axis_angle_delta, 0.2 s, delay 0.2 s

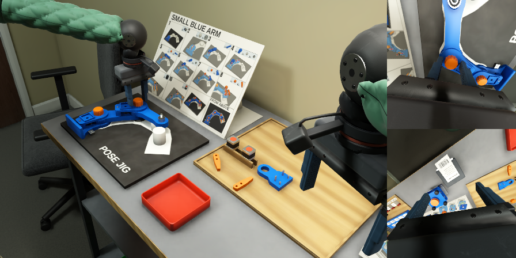R 526 -330 299, 0 0 -100, 32 95 0, 110. L 697 393 86, 0 0 -100, -99 11 0, 41. Base. Camera 161 -435 663, 56 59 -58, 73 -68 1

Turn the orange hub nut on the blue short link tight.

right position: 0.0 0.0 0.0; rotation: 1.00 0.09 -0.04 0.1
left position: 0.0 -0.1 0.0; rotation: 0.00 0.01 1.00 11.1; gripper: 0.1
base: 0.0 0.0 0.0
